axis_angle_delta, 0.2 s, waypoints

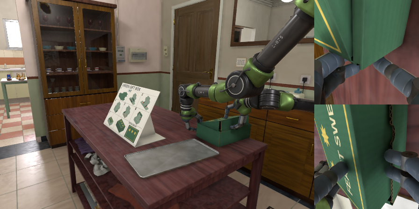R 484 32 117, 55 -2 -84, -84 4 -55, 45, tips 0 -32 145, 12 30 146, -12 31 146. L 649 100 47, -1 -64 -77, 6 76 -64, 16, tips 0 17 145, 12 -16 147, -12 -15 146. Base. Camera -118 848 431, 83 -51 -24, -53 -85 1

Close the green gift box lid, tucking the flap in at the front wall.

right position: -0.9 -0.1 -0.8; rotation: 0.02 1.00 0.00 7.5; gripper: 6.9; thumb: 0.0 -1.6 0.0; index: 0.0 1.3 0.0; middle: 0.0 1.4 0.0
left position: 0.0 0.0 0.0; rotation: -0.11 -0.91 -0.39 0.1; thumb: 0.0 0.0 0.0; index: 0.0 0.0 0.0; middle: 0.0 0.1 0.0
base: 0.0 0.0 0.0
